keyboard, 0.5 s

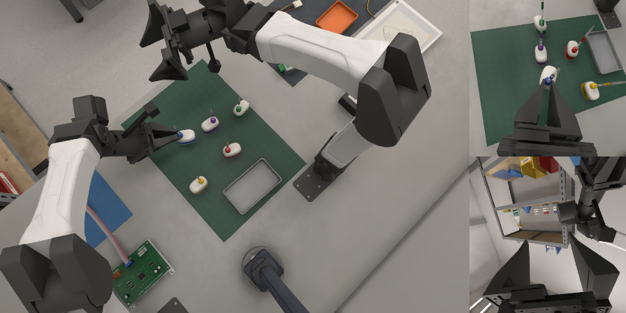R -172 531 321, -94 21 -26, 28 8 -96, 75. L -141 669 206, 65 73 22, 30 2 -95, 13. Camera 1556, 0 97 22, 100 0 0

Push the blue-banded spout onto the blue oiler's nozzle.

L> d10 f40 s3 k1 e1 x10
